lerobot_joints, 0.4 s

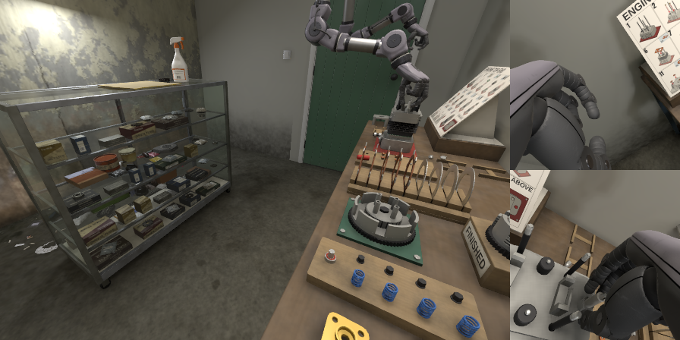R joints -7 9 91 -3 -48 19, 433 -353 1003, -1 -1 -100, 97 -24 -1, 19, tips 15 30 124, 22 64 125, 5 64 125, -11 40 66, -27 38 59. L joints -6 15 126 11 -83 9, 429 316 1197, 0 0 -100, -100 0 0, 10, tips 16 -29 108, 22 -64 110, 5 -44 74, -11 -40 66, -27 -38 59. Torso joints 772. Base. Camera 360 -1369 1143, -45 76 -46, 86 51 1
{"right_j1.pos": -7.5, "right_j2.pos": 8.8, "right_j3.pos": 90.6, "right_j4.pos": -3.1, "right_j5.pos": -48.2, "right_j6.pos": 18.9, "right_grip.pos": 20, "right_thumb_x.pos": 14.9, "right_thumb_y.pos": 30.1, "right_thumb_z.pos": 124.1, "right_index_x.pos": 22.0, "right_index_y.pos": 64.1, "right_index_z.pos": 125.2, "right_middle_x.pos": 5.0, "right_middle_y.pos": 64.1, "right_middle_z.pos": 124.9, "right_ring_x.pos": -11.3, "right_ring_y.pos": 40.1, "right_ring_z.pos": 65.6, "right_little_x.pos": -27.1, "right_little_y.pos": 37.8, "right_little_z.pos": 59.5, "left_j1.pos": -5.6, "left_j2.pos": 14.6, "left_j3.pos": 126.3, "left_j4.pos": 11.0, "left_j5.pos": -82.9, "left_j6.pos": 8.8, "left_grip.pos": 10, "left_thumb_x.pos": 15.6, "left_thumb_y.pos": -29.1, "left_thumb_z.pos": 108.3, "left_index_x.pos": 22.4, "left_index_y.pos": -64.1, "left_index_z.pos": 109.9, "left_middle_x.pos": 5.0, "left_middle_y.pos": -43.7, "left_middle_z.pos": 74.1, "left_ring_x.pos": -11.3, "left_ring_y.pos": -40.0, "left_ring_z.pos": 66.2, "left_little_x.pos": -27.1, "left_little_y.pos": -37.8, "left_little_z.pos": 59.3, "t1.pos": 772.1, "forward.pos": 0.0, "left.pos": 0.0, "turn_left.pos": 0.0}

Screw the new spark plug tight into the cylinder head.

{"right_j1.pos": -8.0, "right_j2.pos": 14.8, "right_j3.pos": 92.7, "right_j4.pos": 17.9, "right_j5.pos": -47.4, "right_j6.pos": -5.7, "right_grip.pos": 20, "right_thumb_x.pos": 14.7, "right_thumb_y.pos": 29.8, "right_thumb_z.pos": 124.2, "right_index_x.pos": 21.7, "right_index_y.pos": 64.4, "right_index_z.pos": 125.2, "right_middle_x.pos": 5.0, "right_middle_y.pos": 63.7, "right_middle_z.pos": 125.2, "right_ring_x.pos": -11.6, "right_ring_y.pos": 40.7, "right_ring_z.pos": 64.9, "right_little_x.pos": -27.1, "right_little_y.pos": 37.9, "right_little_z.pos": 59.3, "left_j1.pos": -5.7, "left_j2.pos": 14.5, "left_j3.pos": 126.4, "left_j4.pos": 10.8, "left_j5.pos": -82.9, "left_j6.pos": 8.8, "left_grip.pos": 10, "left_thumb_x.pos": 15.3, "left_thumb_y.pos": -28.5, "left_thumb_z.pos": 108.2, "left_index_x.pos": 22.5, "left_index_y.pos": -63.5, "left_index_z.pos": 109.1, "left_middle_x.pos": 5.0, "left_middle_y.pos": -43.7, "left_middle_z.pos": 73.9, "left_ring_x.pos": -11.4, "left_ring_y.pos": -40.1, "left_ring_z.pos": 65.6, "left_little_x.pos": -27.1, "left_little_y.pos": -37.8, "left_little_z.pos": 59.4, "t1.pos": 772.1, "forward.pos": 0.1, "left.pos": -0.1, "turn_left.pos": 0.0}
